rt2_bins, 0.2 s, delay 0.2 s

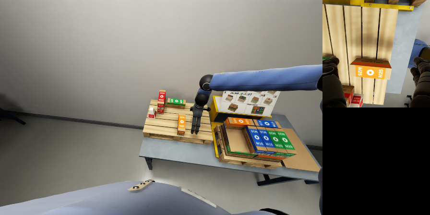R 671 -136 252, 3 0 -100, -100 -8 -3, 152, tips 0 -108 167, 15 106 168, -15 106 168. Base. Camera 134 9 997, 63 13 -77, 20 -98 0

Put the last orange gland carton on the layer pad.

0 131 149 125 128 130 128 0 128 128 128 128 128 128 128 128 128 128 128 128
